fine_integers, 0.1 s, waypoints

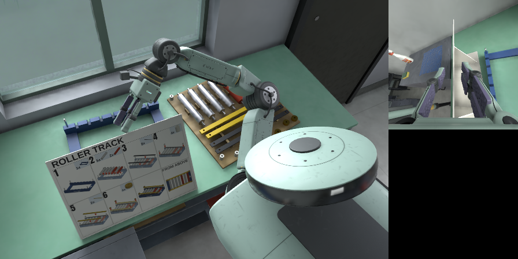R 593 185 293, -21 76 -61, 85 -16 -49, 36. Base. Camera 34 403 1083, 44 -39 -81, -60 -79 5
59259,18476,29319,-18825,-12372,-3432,3582,0,0,0

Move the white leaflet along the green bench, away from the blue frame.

59186,18633,29165,-18822,-12469,-3512,3582,-14,-18,-12
